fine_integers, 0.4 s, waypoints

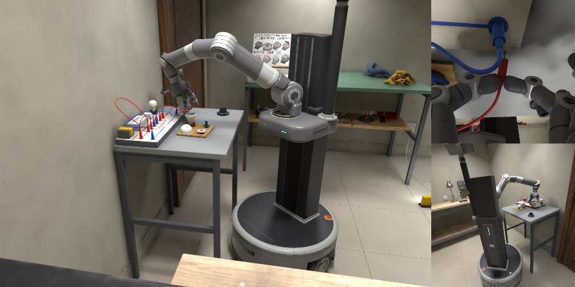R 349 -438 854, -29 17 -94, -70 -71 8, 4, tips 0 -16 159, 30 94 176, 0 11 160, -30 94 176. Base. Camera 1254 1045 1396, -54 -74 -39, -80 59 -1
34905,-43802,85369,-28100,11824,5223,366,0,-1626,15883,3034,9420,17600,0,1070,16006,-3034,9445,17618,0,0,0

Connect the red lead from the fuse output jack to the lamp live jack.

36031,-45046,86183,-28099,11833,5211,13,0,-580,15222,3034,9488,17585,0,-474,15095,-3034,9497,17611,19,-1,4
